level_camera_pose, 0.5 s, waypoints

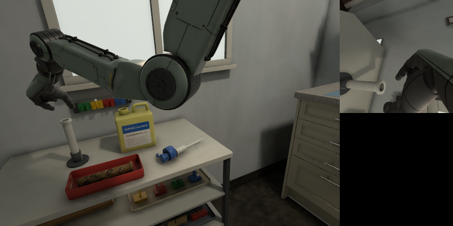R -417 150 597, 3 79 61, -100 1 4, 38, tips 19 17 149, 20 95 150, 8 52 89, -13 48 79. Camera 414, -3 33 94, 100 8 0
R396538399503579561400501504038t500500500i500500500m500500500r500500500

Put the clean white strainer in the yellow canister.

R392536401497577564400500496038
